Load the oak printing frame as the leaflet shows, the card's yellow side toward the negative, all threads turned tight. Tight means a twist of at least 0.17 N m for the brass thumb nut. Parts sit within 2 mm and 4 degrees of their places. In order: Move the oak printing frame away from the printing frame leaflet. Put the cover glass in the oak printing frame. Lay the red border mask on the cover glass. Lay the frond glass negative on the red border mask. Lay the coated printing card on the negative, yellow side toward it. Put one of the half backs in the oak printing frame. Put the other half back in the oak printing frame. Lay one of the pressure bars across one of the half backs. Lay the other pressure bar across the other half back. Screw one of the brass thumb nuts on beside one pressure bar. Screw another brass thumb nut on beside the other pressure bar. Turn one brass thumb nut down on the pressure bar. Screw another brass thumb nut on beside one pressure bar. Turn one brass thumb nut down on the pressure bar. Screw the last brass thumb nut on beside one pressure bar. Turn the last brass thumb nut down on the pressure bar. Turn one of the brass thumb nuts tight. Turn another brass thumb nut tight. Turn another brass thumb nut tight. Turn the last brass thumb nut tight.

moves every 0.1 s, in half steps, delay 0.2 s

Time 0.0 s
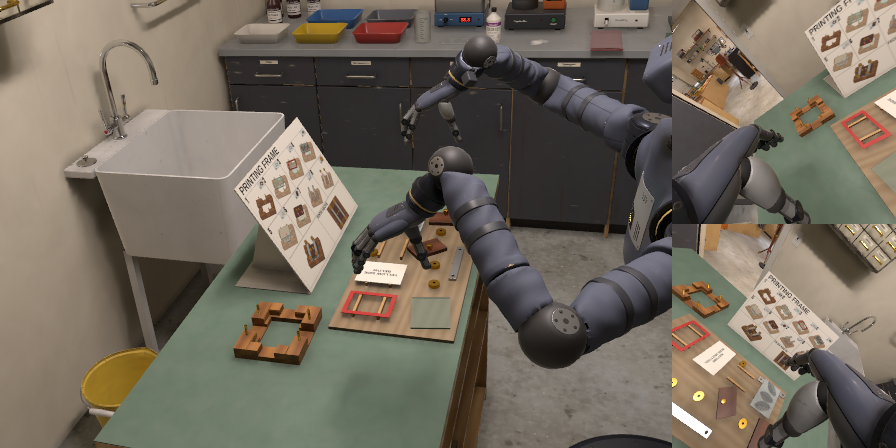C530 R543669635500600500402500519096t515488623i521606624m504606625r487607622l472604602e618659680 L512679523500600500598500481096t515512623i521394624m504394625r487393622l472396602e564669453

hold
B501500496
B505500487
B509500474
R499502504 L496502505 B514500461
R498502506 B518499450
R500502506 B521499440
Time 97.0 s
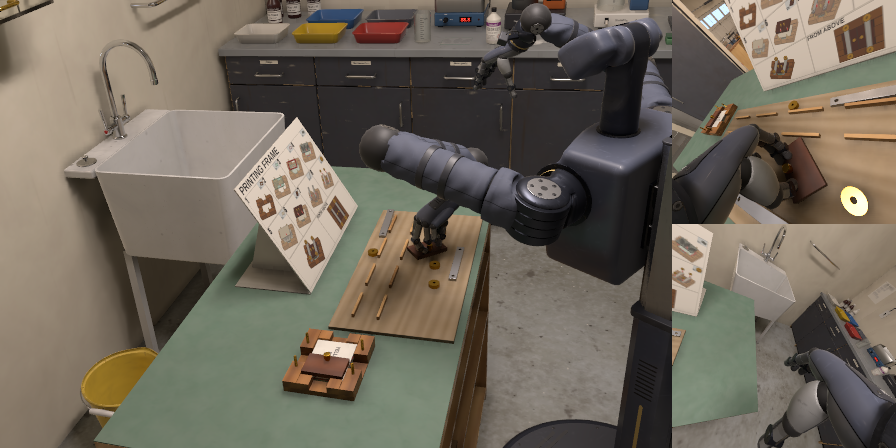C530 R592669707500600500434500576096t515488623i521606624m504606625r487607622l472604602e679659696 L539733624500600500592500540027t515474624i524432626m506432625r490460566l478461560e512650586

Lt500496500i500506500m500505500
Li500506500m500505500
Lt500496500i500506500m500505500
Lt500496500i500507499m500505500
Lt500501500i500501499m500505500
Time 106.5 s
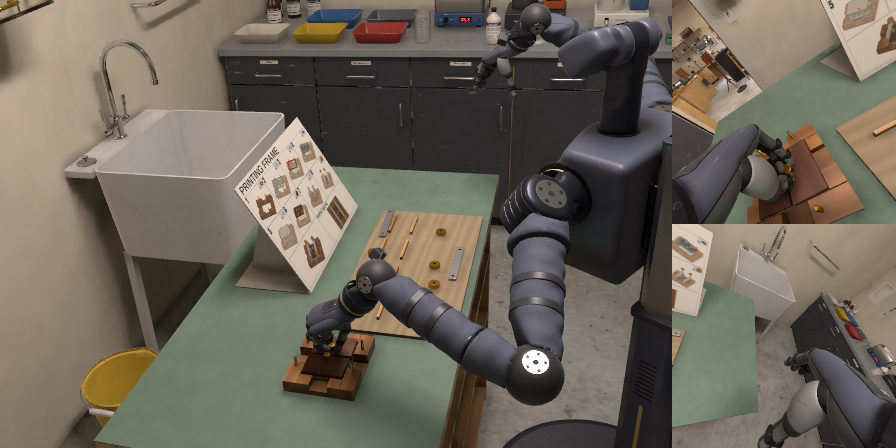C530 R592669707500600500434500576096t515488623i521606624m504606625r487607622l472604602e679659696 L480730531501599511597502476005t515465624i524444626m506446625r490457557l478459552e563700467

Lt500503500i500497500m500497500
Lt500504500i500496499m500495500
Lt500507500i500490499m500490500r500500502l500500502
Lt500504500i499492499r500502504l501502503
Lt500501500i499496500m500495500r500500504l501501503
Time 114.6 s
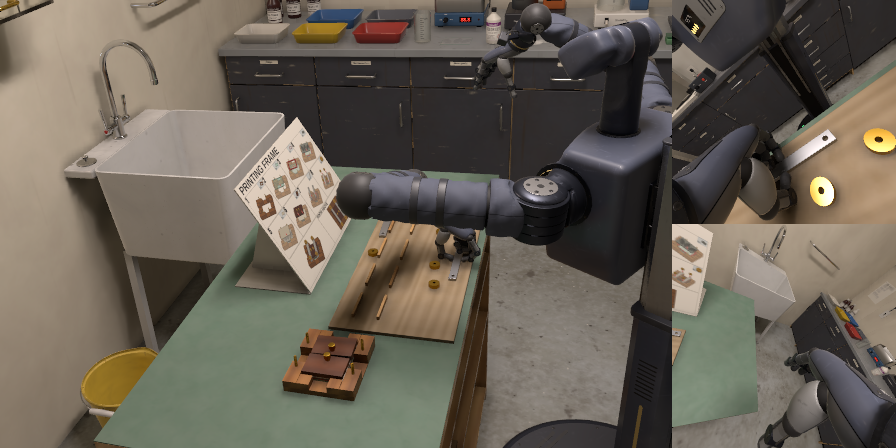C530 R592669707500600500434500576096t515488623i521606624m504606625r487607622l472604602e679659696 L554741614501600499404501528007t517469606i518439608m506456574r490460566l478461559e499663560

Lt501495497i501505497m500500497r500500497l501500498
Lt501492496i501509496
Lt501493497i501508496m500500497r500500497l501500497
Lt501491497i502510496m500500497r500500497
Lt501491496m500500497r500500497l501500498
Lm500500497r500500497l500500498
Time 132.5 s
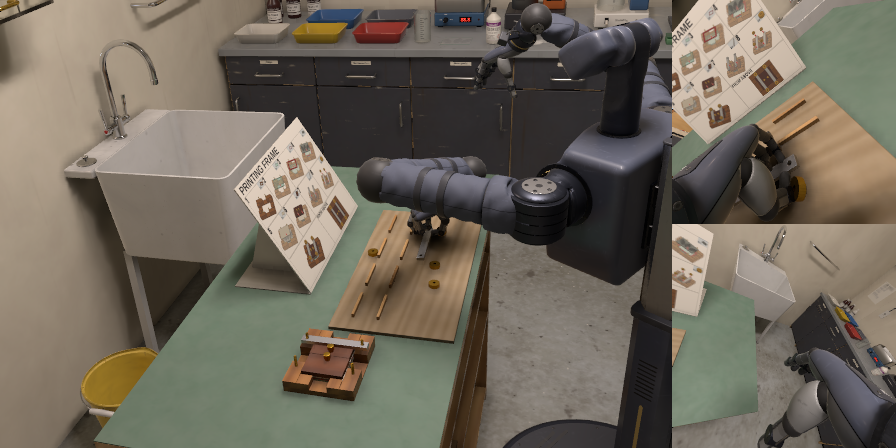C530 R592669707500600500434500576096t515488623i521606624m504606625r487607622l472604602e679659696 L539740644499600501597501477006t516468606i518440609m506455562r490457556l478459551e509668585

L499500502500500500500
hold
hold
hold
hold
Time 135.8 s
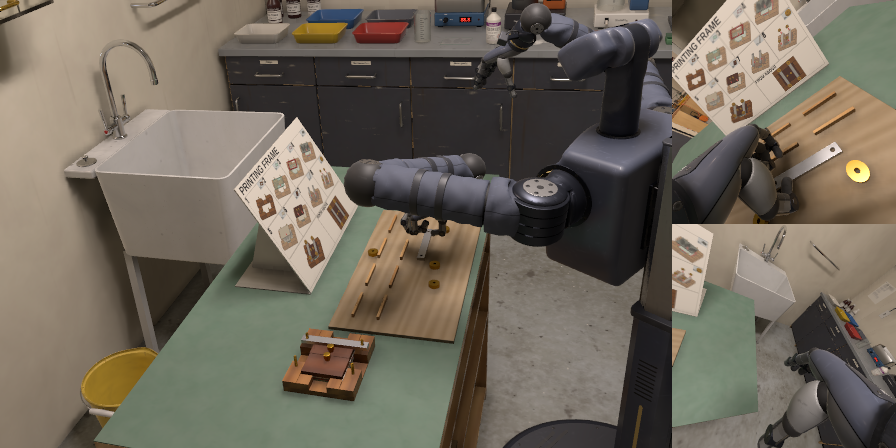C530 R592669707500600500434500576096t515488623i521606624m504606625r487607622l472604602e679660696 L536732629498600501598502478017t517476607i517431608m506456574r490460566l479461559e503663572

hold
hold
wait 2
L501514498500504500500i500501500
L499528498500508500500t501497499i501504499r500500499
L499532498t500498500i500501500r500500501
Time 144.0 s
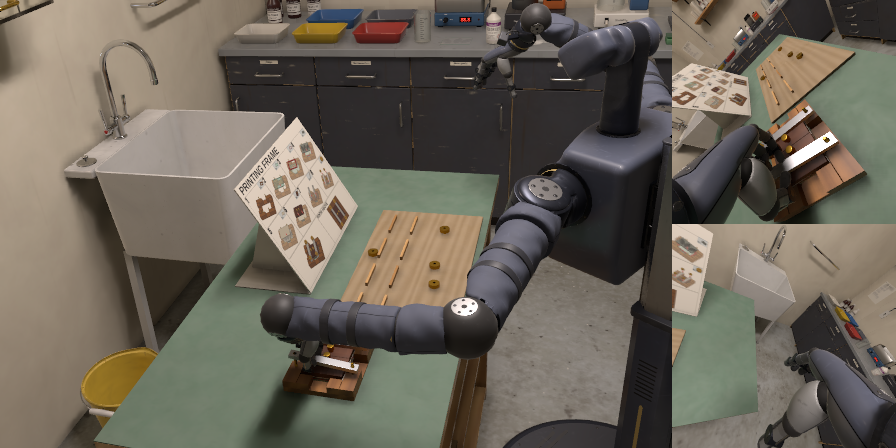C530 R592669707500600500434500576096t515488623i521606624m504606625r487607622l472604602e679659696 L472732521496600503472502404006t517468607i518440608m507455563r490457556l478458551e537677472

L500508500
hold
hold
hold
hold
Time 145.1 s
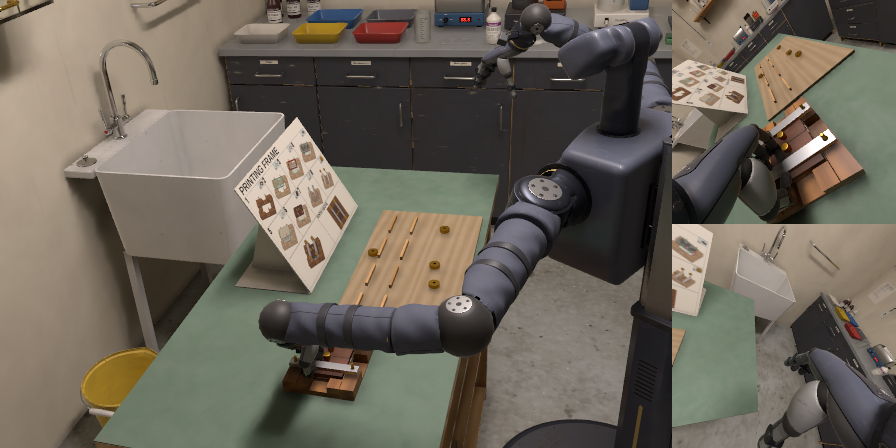C530 R592669707500600500434500576096t515488623i521606624m504606625r487607622l472604602e679659696 L472735521498600503472502404008t517470607i518438609m507455563r490457556l478458551e536677472

Lt500503499i499495499m500501507r500503503l501503503
Lm500502507r500502506l501502505
Lm500500506
Lm500500505r500500503l500500502
L500494500r500500502l500500502
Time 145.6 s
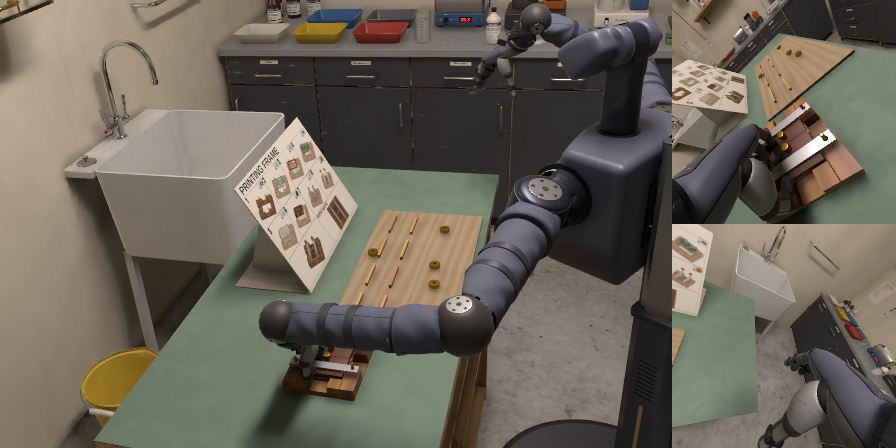C530 R592669707500600500434500576096t515488623i521606624m504606625r487607622l472604602e679659696 L472735521498600503473502404015t517475606i517432608m507457570r490460561l479461555e536677472

L500480500r500500502
L502464501r500500502
L502450501r500500502l501500502
L500448500r500500502
L500458500l500500502
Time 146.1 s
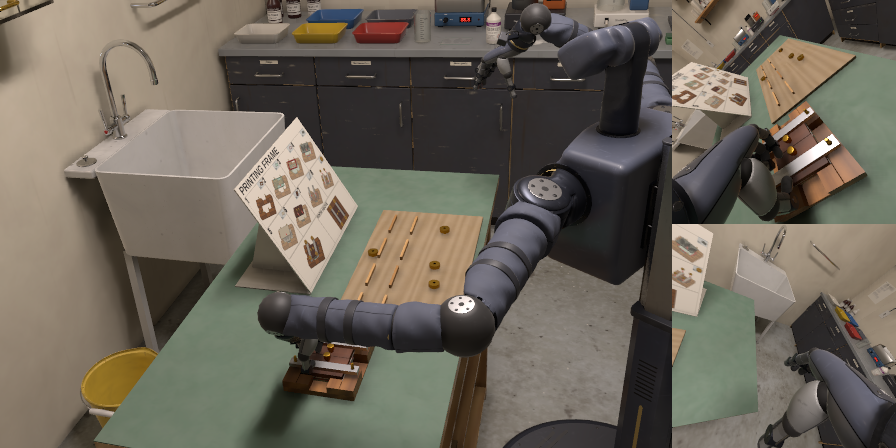C530 R592669707500600500434500576096t515488623i521606624m504606625r487607622l472604602e679659696 L472729521498600503472502404016t517475607i517432608m507457574r490460564l478461557e536677472

L500474500l500500501
L500488500
hold
hold
hold
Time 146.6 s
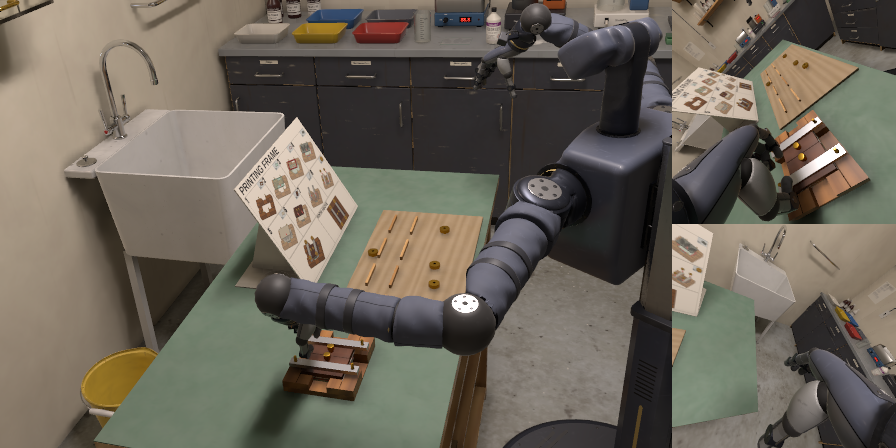C530 R592669707500600500434500576096t515488623i521606624m504606625r487607622l472604602e679659696 L472721521498600503472502404016t517475607i517432608m507457574r490460566l479461560e536676472

Lt500500501i500499502m500500501
Lt501506509i500492511m499499512
Lt501519516i502478517m498490532
Lt500530515i502469513m499461546
Lt498529507i505474504m501441536
Li506488499m502457516
Lt498508498i504496499m501475501
Lm500490499
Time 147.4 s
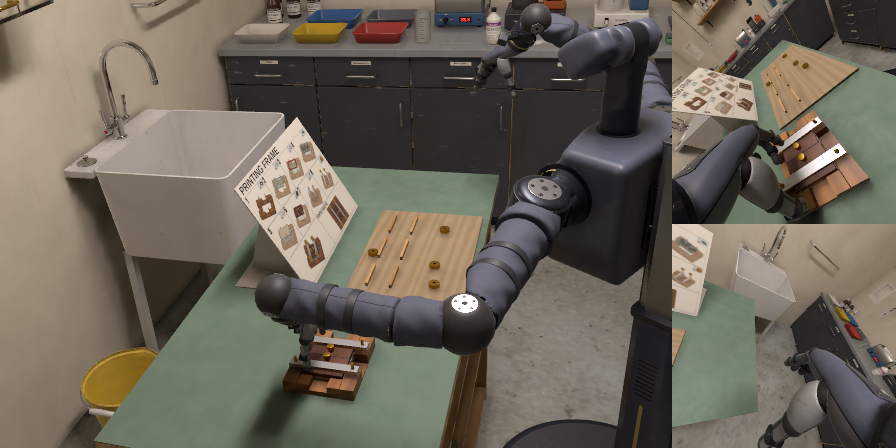C530 R592669707500600500434500576096t515488623i521606624m504606625r487607622l472604602e679659696 L472721521498600503472502404081t517505625i519398625m505420624r490460566l479461560e536676472

hold
hold
hold
L512500518500498500500t500489501i500506501m500506500
L524500540500494500500t500483501i500512501m500512500
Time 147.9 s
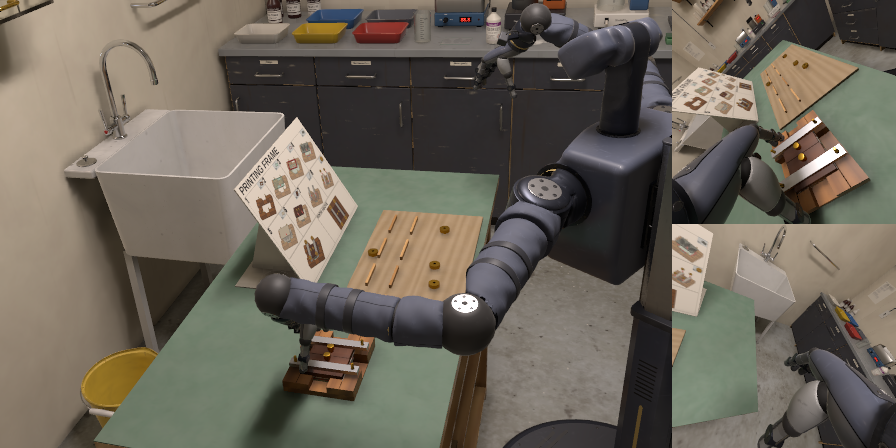C530 R592669707500600500434500576096t515488623i521606624m504606625r487607622l472604602e679659696 L472721521498600503472502404096t515513623i523394624m506394625r490460566l479461560e536676472

L540500565500490500500t500484501i500513501m500512500e517508490
L554500588500488500500t500487500i500512500m500512500e519512491
L566500606500486500500t500487500i500511500m500512500
L571500618501484498500t500487500i500511500m500512500
L574500621501484498500t500489500i500511500m500512500
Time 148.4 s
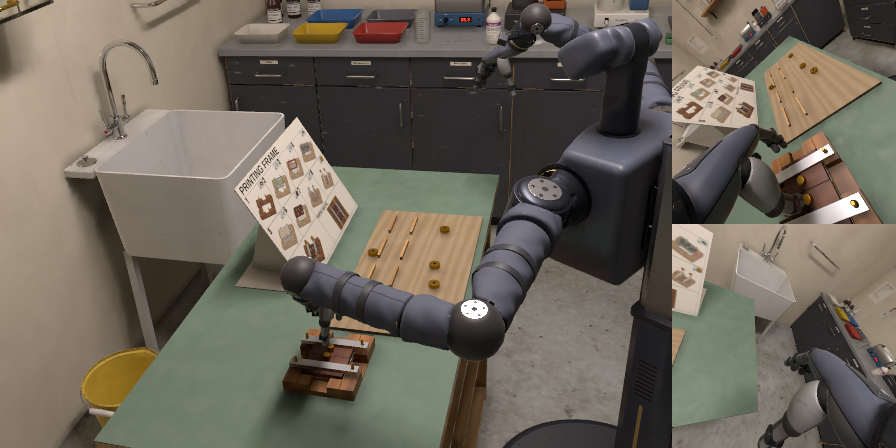C530 R592669707500600500434500576096t515488623i521606624m504606625r487607622l472604602e679659696 L482721537497600502480501402066t515492624i523411626m506410625r490460566l479461560e539677470

L574500621501484498500t500498500i500511500m500512500e476490512
L574500621501484498500t500499500i500505500m500505500e464492519
L572502620502482499500t500498500i500504500m500504500
L572500620502482501500
L574502621500484500500i500503500
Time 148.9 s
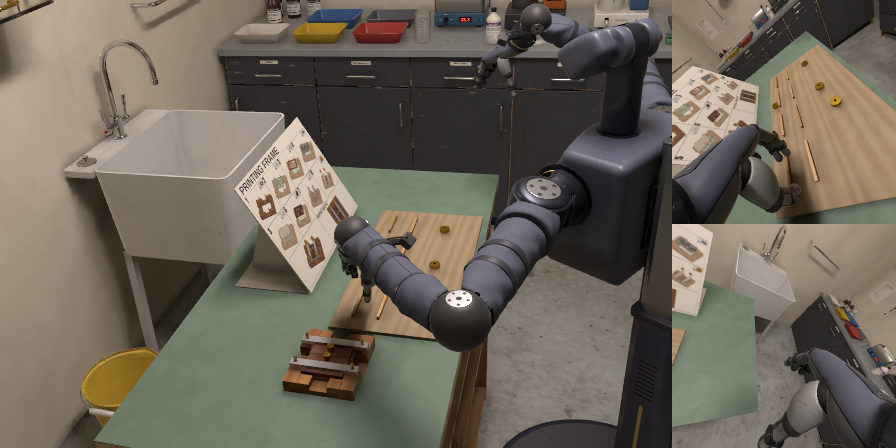C530 R592669707500600500434500576096t515488623i521606624m504606625r487607622l472604602e679660696 L502721569498600501495501400040t515481624i523426626m506426625r490460566l479461560e535675473

L574500621501484498500t501490499i500506499m500506499r500500498l500500498
L574500621501484498500t500499500i501500500m501500500r500500501l501500500
L574500621502484501500m500499500r500500501l500500501
L574502621502482501500i500497500r500500501l500500501e416474657
L574500621501482498500m500499500e434474677
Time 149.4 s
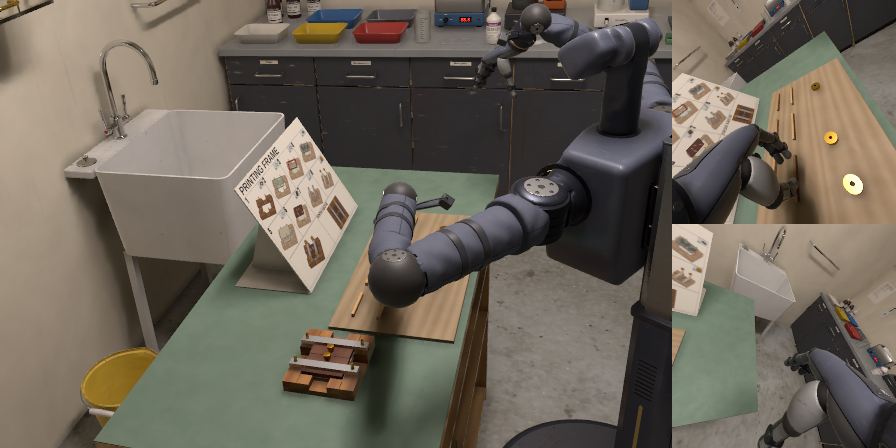C530 R592669707500600500434500576096t515488623i521606624m504606625r487607622l472604602e679659696 L522722601499600500510500401030t516475624i524430625m506430625r490460566l479461559e512668494

L572500620501482498500e456480685
L573500618500482500500e479490685
L570500613500484500500e502494677
L562506596500486500500e513500645
L547512576502490501500e521506610
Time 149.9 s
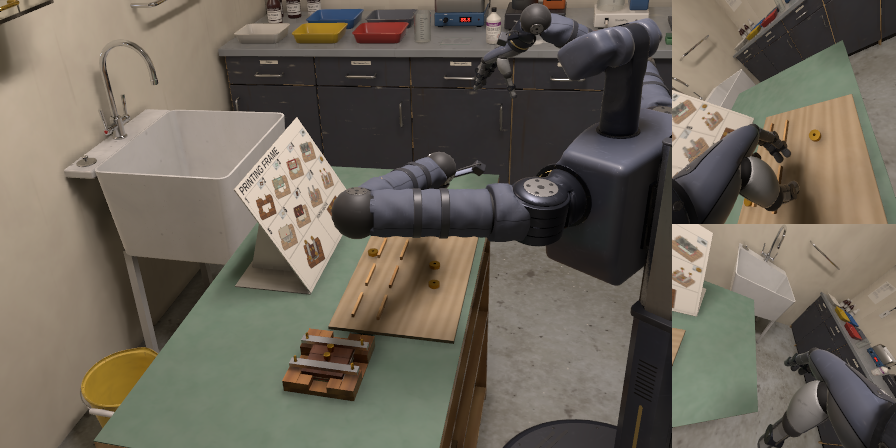C530 R592669707500600500434500576096t515488623i521606624m504606625r487607622l472604602e679660696 L542722633499600499526500403035t515478624i524428625m506428625r490460566l479461560e497662542

L527522543502494501500
L512528518
L503524505
L500514500
L500506500
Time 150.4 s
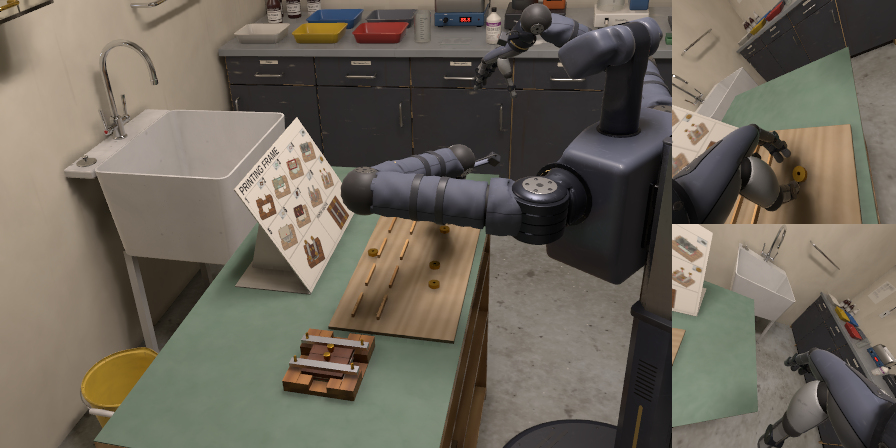C530 R592669707500600500434500576096t515488623i521606624m504606625r487607622l472604602e679659696 L551727647499600500533500405035t515478624i524428625m506428625r490460566l479461560e501665567

hold
hold
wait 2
L501514498
L501528498
L500530500
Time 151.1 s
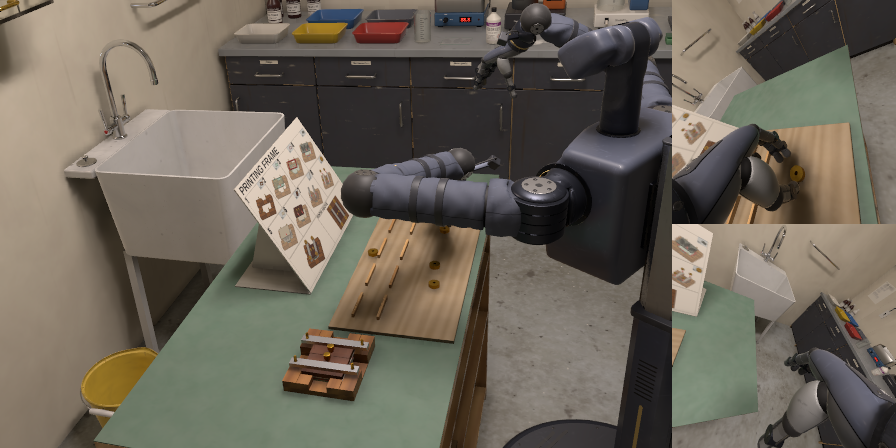C530 R592669707500600500434500576096t515488623i521606624m504606625r487607622l472604602e679659696 L551728647499600500532500405035t515478624i524428625m506428625r490460566l479461560e501666568

L500526500
L500520500
L500514500
hold
L501502498
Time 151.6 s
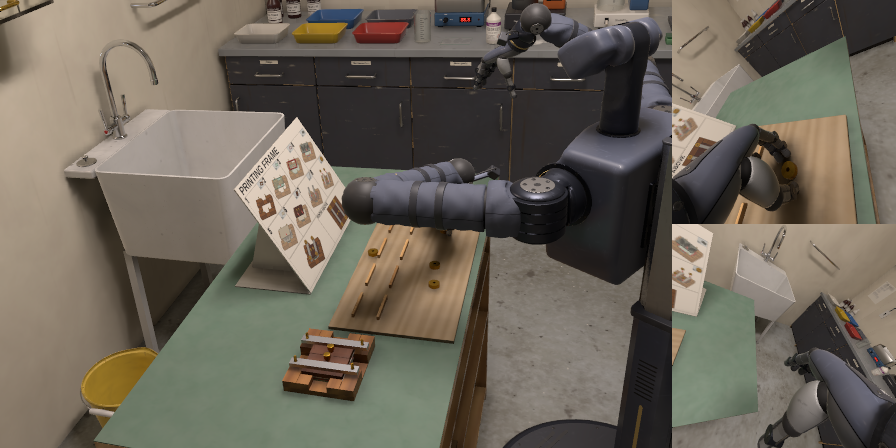C530 R592669707500600500434500576096t515488623i521606624m504606625r487607622l472604602e679659696 L551735647499600500532500405035t515478624i524428625m506428625r490460566l479461560e502671568

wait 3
Lt500496500i500504500m500505500
hold
Lt500496500i500504500m500505500
Lt500496500i500504500m500505500
Lt500496500i500504500m500505500
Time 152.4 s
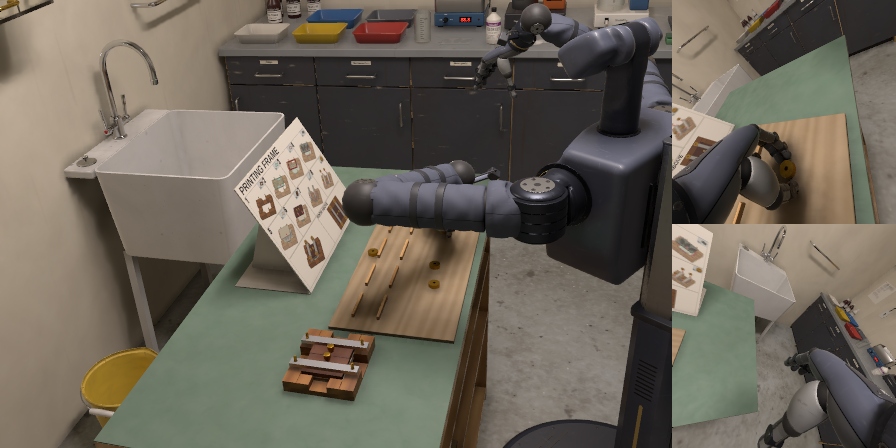C530 R592669707500600500434500576096t515488623i521606624m504606625r487607622l472604602e679659696 L551736647499600500532500405029t515476624i524431625m506432625r490460566l479461560e502671568

Lt500495500i500504500m500505500
Lt500495500i500504500m500505500
Lt500499500i500504500m499500500
Li500505500m500499500
Lt500493498i500502499m500503498r500500499
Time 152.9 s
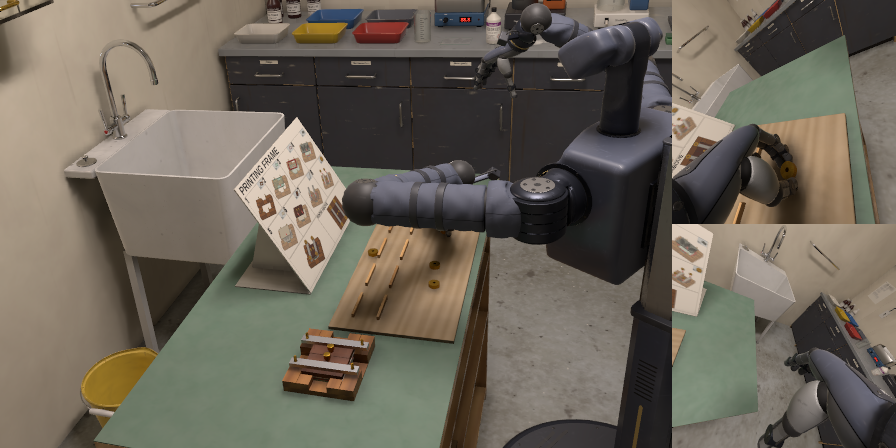C530 R592669707500600500434500576096t515488623i521606624m504606625r487607622l472604602e679659696 L551736647499600500532500405020t515473625i524437625m506438626r490460566l479461560e502671568

Lt501487497i499503499m500506498r500500497l501500498
Lt501482495i499505498m500508497
Lt501484496i499506498r500500497l501500497
Li499507498r500500497
Lr500500497l501500497
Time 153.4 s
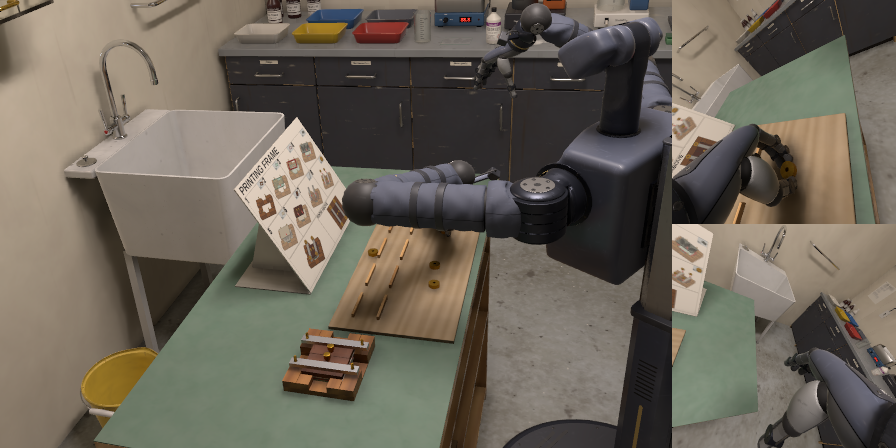C530 R592669707500600500434500576096t515488623i521606624m504606625r487607622l472604602e679659696 L551736647499600500532500405018t515471624i524438625m506439625r490460564l479461558e502671568

Lr500500497
Lr500500497l500500498
Lr500499497l500500498
hold
L500492500r500499498l500499498
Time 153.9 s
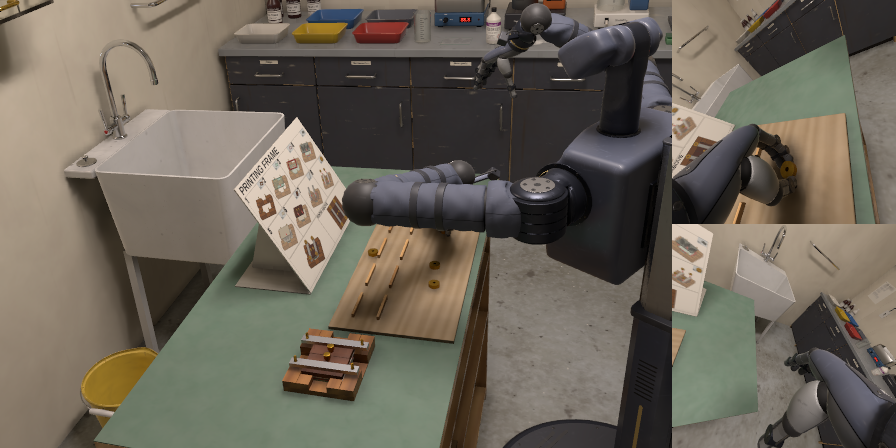C530 R592669707500600500434500576096t515488623i521606624m504606625r487607622l472604602e679659696 L551736647499600500532500405017t515471624i524438625m507439625r490460560l479461554e502671568

L500474500e498478499
L500460500
L498452499500498500500r499499499l500499499
L488452497500496500500
L472460490500492500500
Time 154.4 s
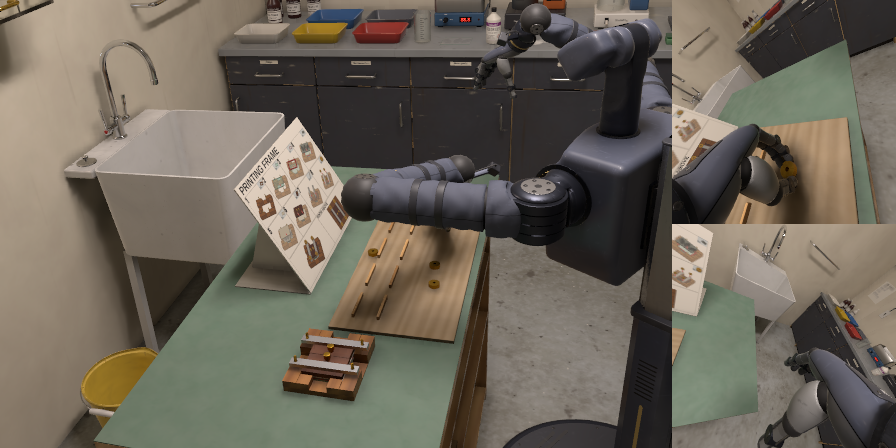C530 R592669707500600500434500576096t515488623i521606624m504606625r487607622l472604602e679660696 L551731647499600500532500405017t515471624i524438625m507439625r490459557l479460552e502668568

L445472482500486500500r500498499l500499500
L414486474500478500500e483490433
L392494463501472498500e487494421
L381500456500468500500e487498411
L380502446500466500500e494502411
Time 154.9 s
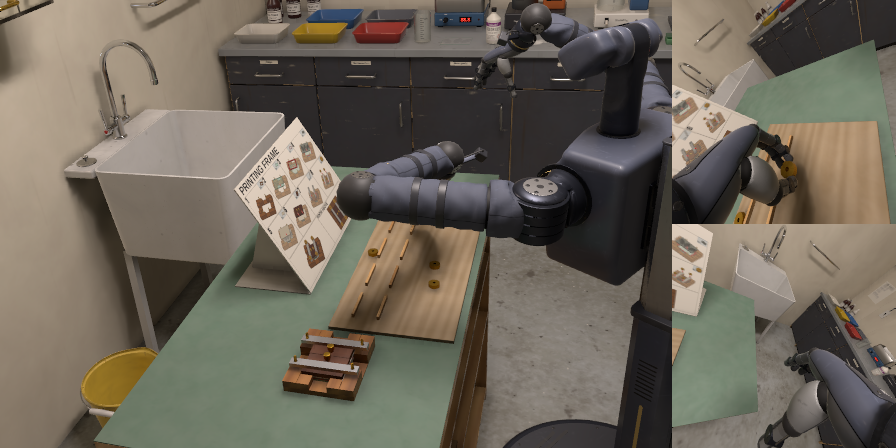C530 R592669707500600500434500576096t515488623i521606624m504606625r487607622l472604602e679659696 L539722644499600500543500410017t515471624i524438625m507439625r490457556l478458551e499663558

L385500435500464500500e499502408
L396498421499464502500
L408500408499462502500
L421498397500462500500
L436498388498462499500
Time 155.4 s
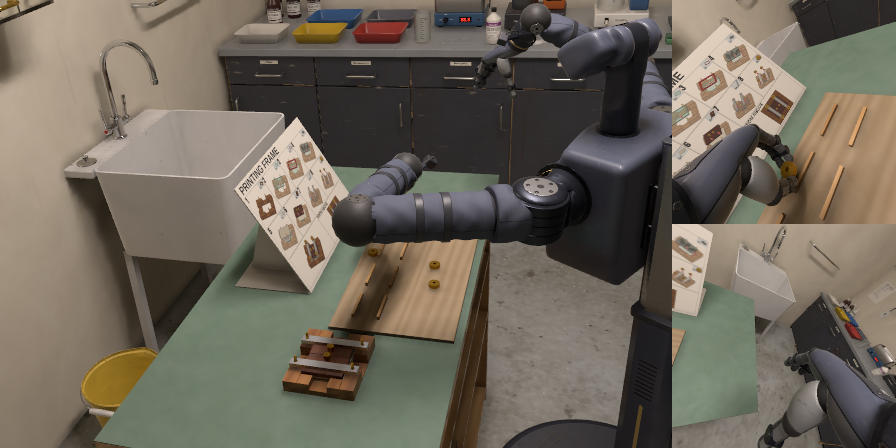C530 R592669707500600500434500576096t515488623i521606624m504606625r487607622l472604602e679660696 L508723628500600500569500428017t515471624i524438625m507439625r490457556l478458551e498663533

L451500380498462499500
L465500374499464502500
L476500371499466502500
L487500370498468499500
L497500368498470499500
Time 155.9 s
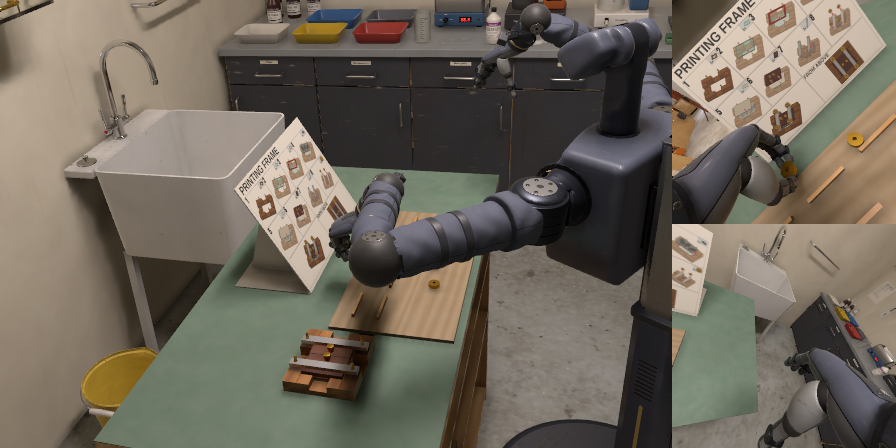C530 R592669707500600500434500576096t515488623i521606624m504606625r487607622l472604602e679660696 L491722597500600501590501456017t515471624i524438625m507439625r490457556l478458551e506667505

L506500369500472500500e597518398
L514500369500474500500e611524402
L520500371498474499500e618522413
L520500377498476499500e622518428
L519500389498478499500e618514444
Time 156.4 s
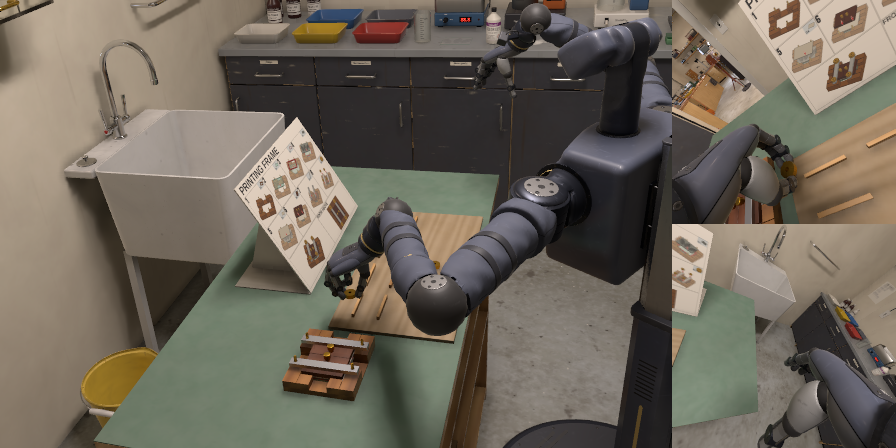C530 R592669707500600500434500576096t515488623i521606624m504606625r487607622l472604602e679659696 L490722561499600501599501483017t515471624i524438625m507439625r490457556l478458551e530672476

L514500413500482500500e598508463
L510502441498488499500e564502479
L506504464498492499500
L503506482
hold
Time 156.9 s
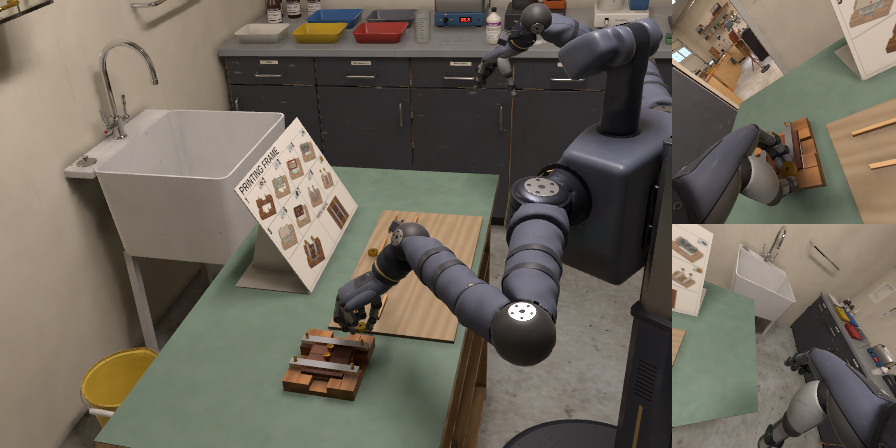C530 R592669707500600500434500576096t515488623i521606624m504606625r487607622l472604602e679659696 L495722534499600500600501501017t515471624i524438625m507439625r490457556l478458551e557675462

hold
L500500500
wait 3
L500506500
L499514502
L499514502
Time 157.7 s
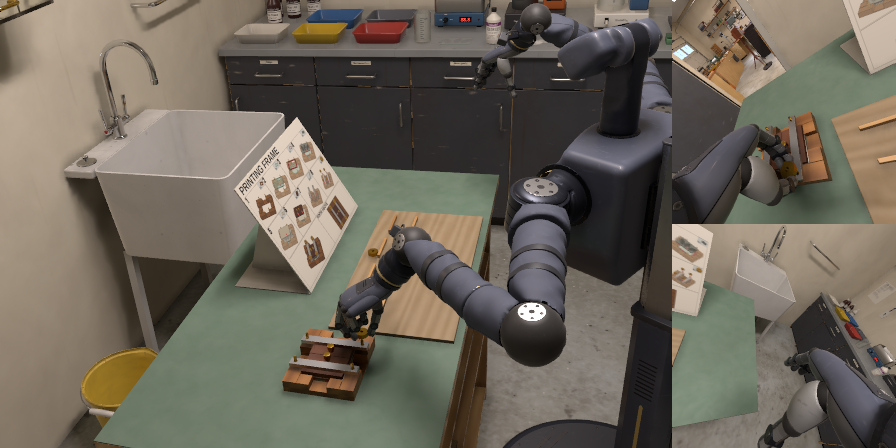C530 R592669707500600500434500576096t515488623i521606624m504606625r487607622l472604602e679660696 L495723532500600500600500503017t515471624i524438625m507439625r490457556l478458551e560675462

L500510500
L500510500
L500510500t502486496i498507497m499508497
L500506500
hold
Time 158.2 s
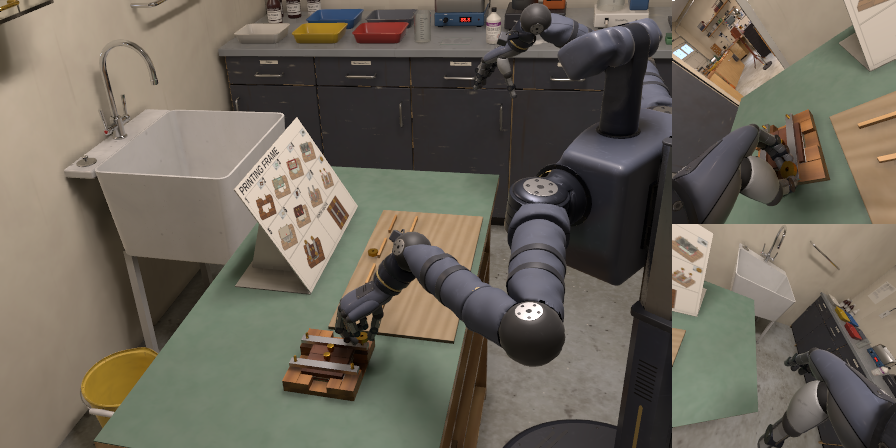C530 R592669707500600500434500576096t515488623i521606624m504606625r487607622l472604602e679660696 L495727532500600500600500503017t515471624i524438625m507439625r490457556l478458551e559674462

hold
hold
hold
L502502501501540498500e536492491
L502502501501580498500
Re500502500 L502500499502584501500e542430491
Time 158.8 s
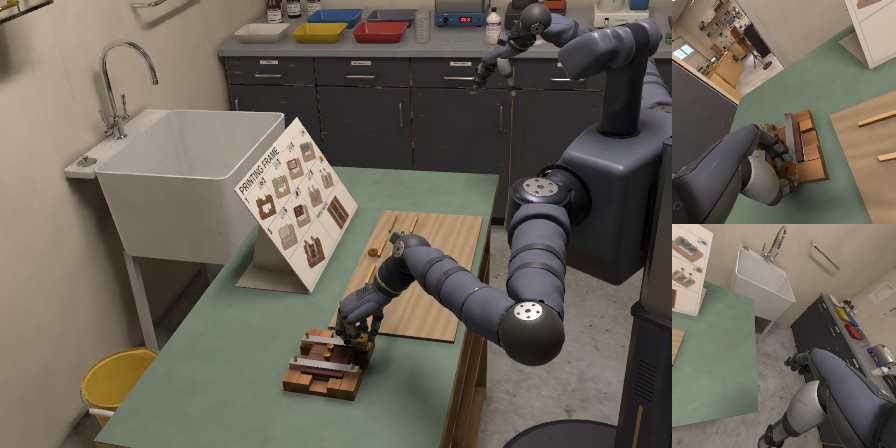C530 R592669707500600500434500576096t515488623i521606624m504606625r487607622l472604602e679660696 L495727532500600500600500503017t516471624i523438625m506439625r490457556l478458551e559674462

L502500499501572502500t499486496e512404503
L502500501500564500500e491398510
L500500500500560500500
L498500499502558501500
L499500498502558501500
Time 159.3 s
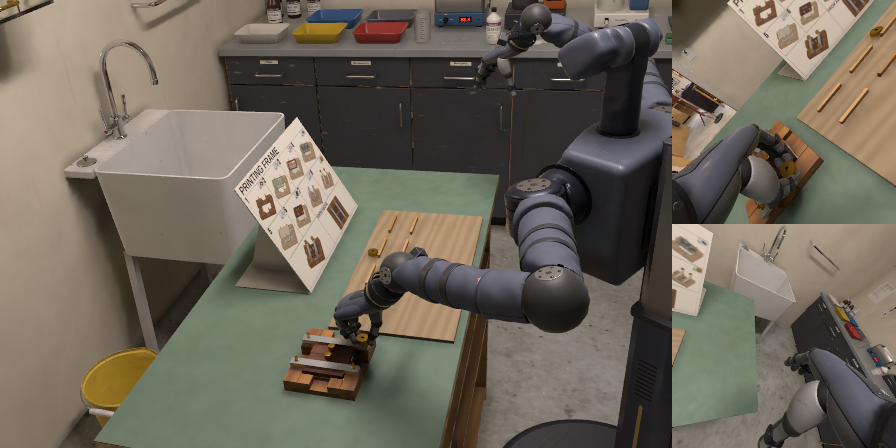C530 R592669707500600500434500576096t515488623i521606624m504606625r487607622l472604602e679660696 L495727532501600499580499439017t517470624i523437625m506440625r490457556l478458551e566656461

L499502498501560502500t498486496
L498502499500572500500
L498500499500590500500
L498502499500602500500
L498502499500606500500t497487496i500508498
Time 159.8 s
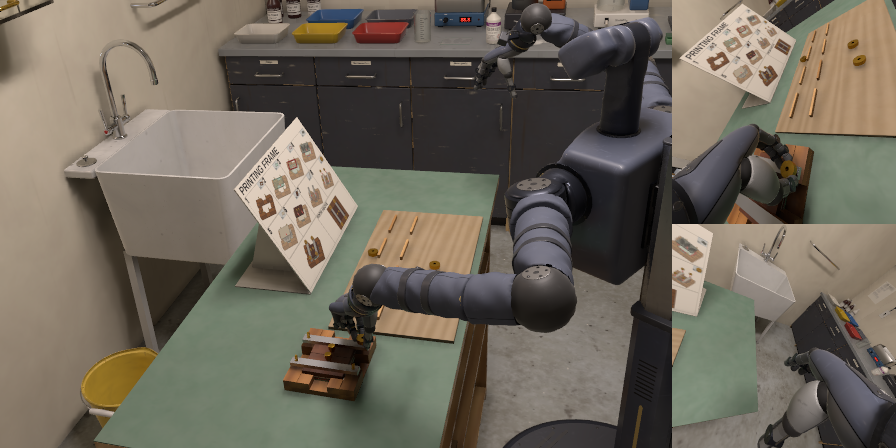C530 R593669707500600500434500576096t515488623i521606624m504606625r487607622l472604602e679660696 L495727532500600500533500406017t517470624i523437625m506440625r490457556l478458551e561660461

L498500499498608499500e409522535
L498502499498608499500
L498502499498608499500
L499502498498610501500
L499502498498610501500
